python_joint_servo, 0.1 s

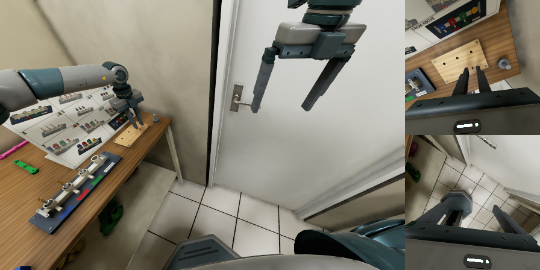R joints -12 136 40 125 -42 79 -121, 391 -268 315, 0 0 -100, -12 -99 0, 128. L joints 100 31 -107 79 -79 81 -90, 707 219 51, 0 0 -100, 71 -71 0, 23. Torso joints 637. Base. Camera 135 -15 514, 68 -12 -72, -18 -98 0
right.servo_j([-0.215, 2.382, 0.698, 2.185, -0.733, 1.381, -2.105])
right.gripper.move(0.128)
left.servo_j([1.748, 0.546, -1.861, 1.380, -1.382, 1.407, -1.563])
left.gripper.move(0.023)
torso.move(0.637)
base.move(0.000, 0.000, 0.000)

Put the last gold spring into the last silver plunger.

left.servo_j([1.744, 0.547, -1.862, 1.380, -1.385, 1.404, -1.563])
